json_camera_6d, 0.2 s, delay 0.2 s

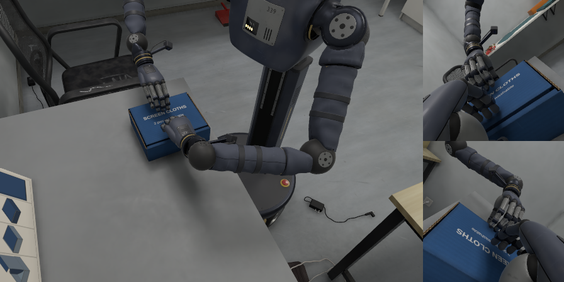R -167 -127 1078, 15 89 42, 41 33 -85, 73, tips 15 2 124, 21 90 125, 4 90 125, -13 91 121, -27 89 109. L -99 -19 996, -26 23 94, 37 92 -12, 36, tips 15 -21 124, 21 -73 125, 4 -72 126, -12 -73 122, -28 -75 109. Base. Camera 1633, 6 -64 -77
{"right": {"position": [-0.167, -0.127, 1.078], "rotation": [0.900, -0.300, 0.316, 0.409, 0.332, -0.850], "gripper": 0.073, "thumb": [0.015, 0.002, 0.124], "index": [0.021, 0.090, 0.125], "middle": [0.004, 0.090, 0.125], "ring": [-0.013, 0.091, 0.121], "little": [-0.027, 0.089, 0.109]}, "left": {"position": [-0.099, -0.019, 0.996], "rotation": [0.891, -0.317, 0.325, 0.372, 0.920, -0.122], "gripper": 0.036, "thumb": [0.015, -0.021, 0.124], "index": [0.021, -0.073, 0.125], "middle": [0.004, -0.072, 0.126], "ring": [-0.012, -0.073, 0.122], "little": [-0.028, -0.075, 0.109]}, "base": [0.000, 0.000, 0.000]}

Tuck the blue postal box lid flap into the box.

{"right": {"position": [-0.167, -0.127, 1.078], "rotation": [0.900, -0.300, 0.316, 0.409, 0.332, -0.850], "gripper": 0.073, "thumb": [0.015, 0.002, 0.124], "index": [0.021, 0.090, 0.126], "middle": [0.004, 0.091, 0.125], "ring": [-0.013, 0.092, 0.121], "little": [-0.028, 0.093, 0.108]}, "left": {"position": [-0.100, -0.016, 1.001], "rotation": [0.891, -0.318, 0.325, 0.373, 0.920, -0.124], "gripper": 0.036, "thumb": [0.015, -0.021, 0.124], "index": [0.021, -0.073, 0.125], "middle": [0.004, -0.073, 0.126], "ring": [-0.013, -0.073, 0.122], "little": [-0.028, -0.075, 0.109]}, "base": [0.000, 0.000, 0.000]}
